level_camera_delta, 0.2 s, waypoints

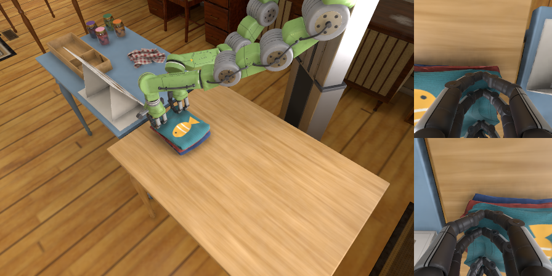R -167 908 916, -6 100 -1, 71 4 -70, 0, tips 19 -2 145, 18 7 146, -18 2 145, -18 -7 145. L -258 907 828, -6 99 9, -71 -11 69, 0, tips 18 4 147, 18 -5 148, -18 -4 148, -18 5 148. Base. Camera 972, -3 78 63, 100 4 0

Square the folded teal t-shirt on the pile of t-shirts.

R496503504t500525483i500463474m500464473r500535475 L498502503500500500501t500472481i500542469m500541468r500458468 B500500500
